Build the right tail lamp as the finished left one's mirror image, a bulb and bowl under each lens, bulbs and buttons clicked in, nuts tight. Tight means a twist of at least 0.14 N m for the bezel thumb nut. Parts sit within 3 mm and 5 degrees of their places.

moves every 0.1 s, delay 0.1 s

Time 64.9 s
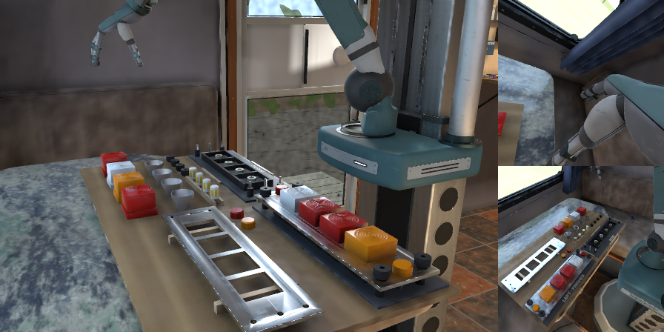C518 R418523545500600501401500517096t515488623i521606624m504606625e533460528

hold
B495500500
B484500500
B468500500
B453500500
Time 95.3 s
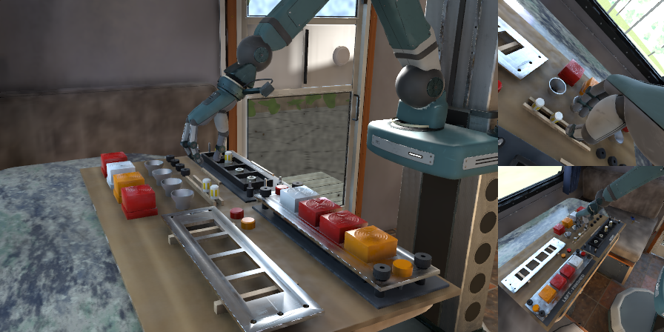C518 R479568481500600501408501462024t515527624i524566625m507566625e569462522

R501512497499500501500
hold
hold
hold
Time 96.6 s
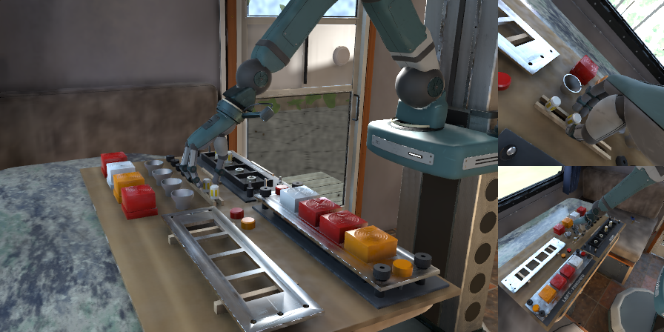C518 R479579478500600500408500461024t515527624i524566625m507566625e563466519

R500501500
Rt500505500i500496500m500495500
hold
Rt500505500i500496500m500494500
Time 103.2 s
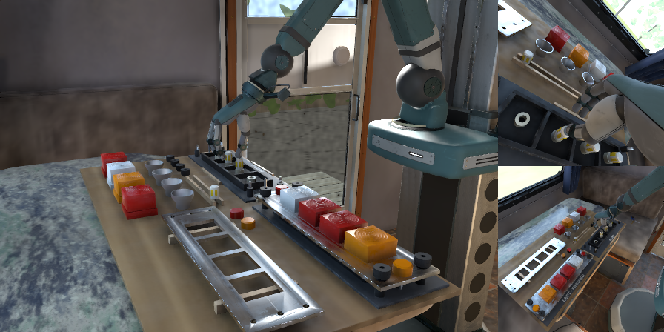C518 R490572507500600500403500477022t515529624i524565625m507566626e577457531

R501516501
R501518501
hold
hold
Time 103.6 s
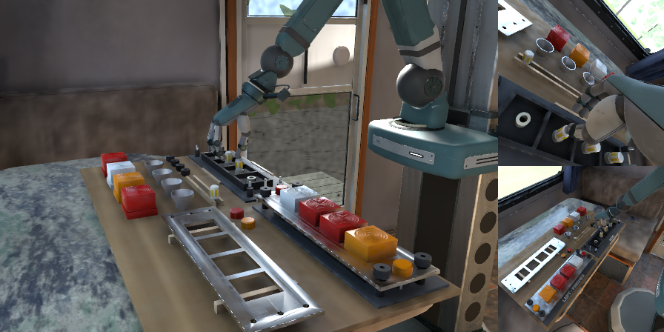C518 R490573507501600500403501477021t515530623i524565625m507566626e576457531

Rt500498502
R500513501t500497502
R500505501
R500493500
R500480498t501497501
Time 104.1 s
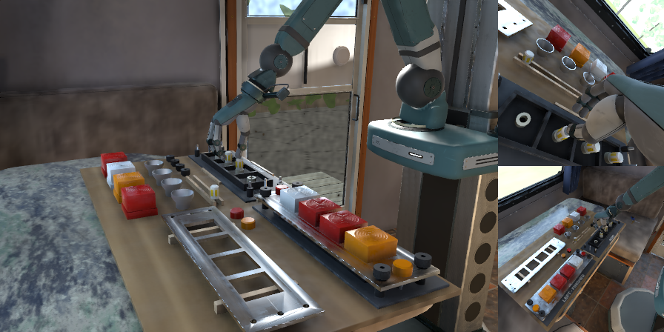C518 R490572507501600500403501477022t515529624i524565625m507566626e577457531

R497473487498500501500i500501500
R494477470495500501500t500500499
R491488456493500500500
R490496448492501499500
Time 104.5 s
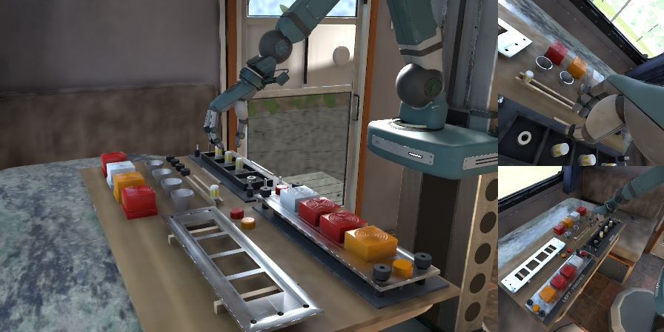C518 R488563499500600496403499477024t515527625i524566625m507566626e581456531

R491500446492501498500
R491503446492501498500
R492510452493501498500
R494520462494501499500
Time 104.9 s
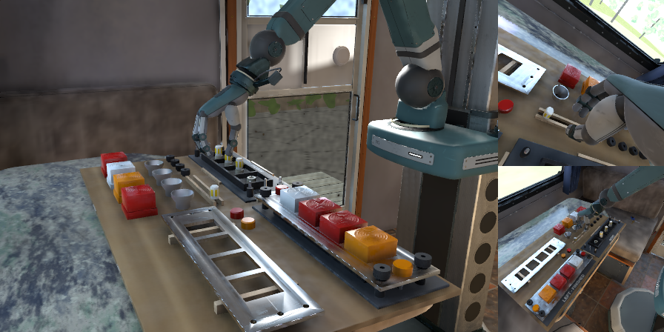C518 R485564477503599485402500478024t515527624i524566625m507566626e576458524

R496525475496501499500
R498523488
R500515496
R501507499499500501500
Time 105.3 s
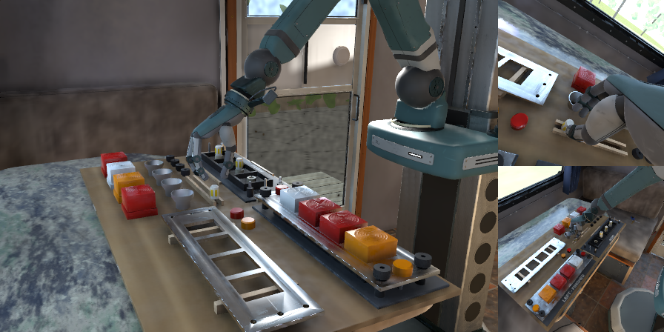C518 R483573468505598481402501479024t515527624i524566625m507566626e568463518

hold
hold
hold
R501496506501500500500t500502500i500499500m500498499
R503493514502500500500t501506499i500497500m500496499
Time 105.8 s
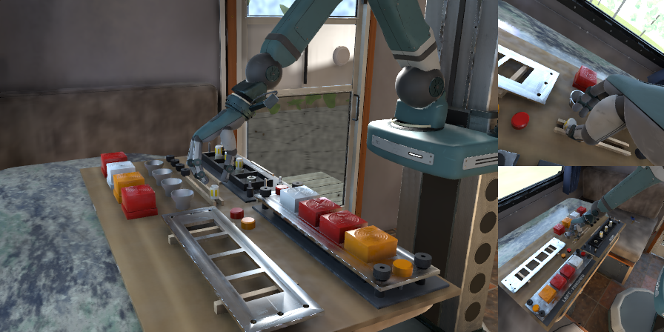C518 R483573468504598480402500480024t515527624i524566625m507566626e567464518

R506493529504499501500t500502500i500499500m500499500
R508496541506498502500m500501500
R509499551508498502500i500501500
R510500554508499502500t500498500
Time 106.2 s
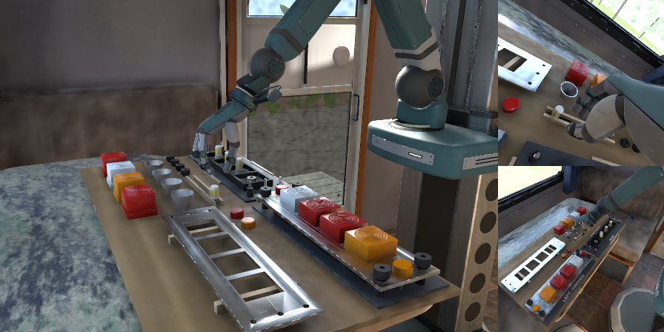C518 R485571479502599485402499478019t515530624i524565625m507564625e571461522

R510500554508500501500
R509500550508500501500t500499500
R506500539506500500500
R503501526504500500500
